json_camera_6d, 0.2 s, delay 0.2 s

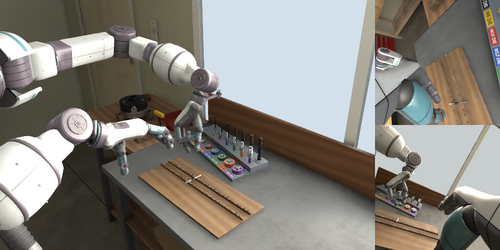R -120 86 997, 31 68 66, 81 -56 19, 119, tips 21 -14 152, 30 130 154, 6 130 154. L 17 84 1315, 18 96 -20, 84 -26 -47, 5, tips 22 -40 153, 24 -75 155, 9 -55 93. Base. Camera 790, -5 -90 -44
{"right": {"position": [-0.120, 0.086, 0.997], "rotation": [-0.498, -0.474, 0.726, 0.809, -0.556, 0.192], "gripper": 0.119, "thumb": [0.021, -0.014, 0.152], "index": [0.030, 0.130, 0.154], "middle": [0.006, 0.130, 0.154]}, "left": {"position": [0.017, 0.084, 1.315], "rotation": [0.507, 0.082, 0.858, 0.843, -0.255, -0.473], "gripper": 0.005, "thumb": [0.022, -0.040, 0.153], "index": [0.024, -0.075, 0.155], "middle": [0.009, -0.055, 0.093]}, "base": [0.000, 0.000, 0.000]}

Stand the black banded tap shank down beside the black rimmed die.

{"right": {"position": [-0.119, 0.086, 0.996], "rotation": [-0.498, -0.474, 0.726, 0.809, -0.556, 0.191], "gripper": 0.119, "thumb": [0.021, -0.014, 0.152], "index": [0.030, 0.130, 0.154], "middle": [0.006, 0.130, 0.155]}, "left": {"position": [0.014, 0.139, 1.307], "rotation": [0.609, -0.303, 0.733, 0.786, 0.109, -0.608], "gripper": 0.000, "thumb": [0.022, -0.041, 0.153], "index": [0.024, -0.075, 0.156], "middle": [0.009, -0.055, 0.093]}, "base": [0.000, 0.000, 0.000]}
